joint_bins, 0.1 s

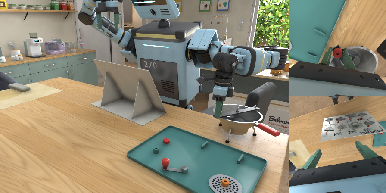R joints 140 33 -79 97 -51 115 -104, 332 -152 442, 0 0 -100, 0 100 0, 110. L joints 59 91 -44 121 93 -92 131, 323 458 124, -1 0 -100, -98 -20 1, 35. Torso joints 501. Base. Camera 1164 715 498, -75 -57 -35, -60 80 0

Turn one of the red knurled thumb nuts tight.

128 128 128 128 128 128 128 255 127 127 129 128 128 127 163 81 128 128 128 128
